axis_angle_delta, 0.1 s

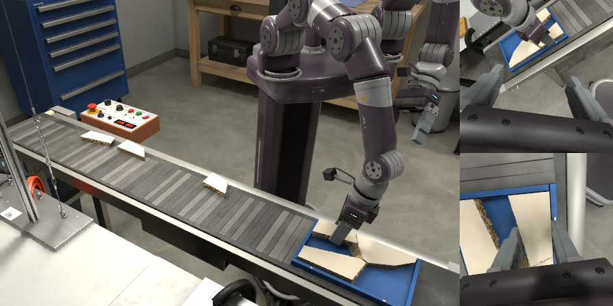R 458 -223 33, -20 -16 -97, -64 76 1, 44. L 400 -37 229, 34 -60 -72, -90 0 -43, 94. Base. Camera 959 -736 703, -76 33 -55, 40 92 1

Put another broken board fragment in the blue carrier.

right position: 0.0 0.0 -0.3; rotation: 0.24 -0.93 0.27 0.1; gripper: 3.4
left position: 0.0 0.0 0.0
